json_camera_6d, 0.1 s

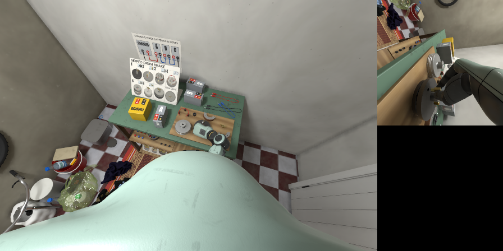R 86 22 970, 15 -21 97, -95 -29 8, 0, tips 19 44 148, 22 66 150, 8 54 76, -14 51 67. Camera 930, 0 -51 -86
{"arm": {"position": [0.086, 0.022, 0.970], "rotation": [-0.264, 0.932, 0.247, -0.953, -0.292, 0.084], "gripper": 0.000, "thumb": [0.019, 0.044, 0.148], "index": [0.022, 0.066, 0.150], "middle": [0.008, 0.054, 0.076], "ring": [-0.014, 0.051, 0.067]}}

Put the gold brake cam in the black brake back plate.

{"arm": {"position": [0.088, 0.025, 0.974], "rotation": [-0.258, 0.938, 0.232, -0.953, -0.286, 0.096], "gripper": 0.000, "thumb": [0.021, 0.055, 0.145], "index": [0.024, 0.056, 0.147], "middle": [0.008, 0.054, 0.076], "ring": [-0.014, 0.051, 0.068]}}
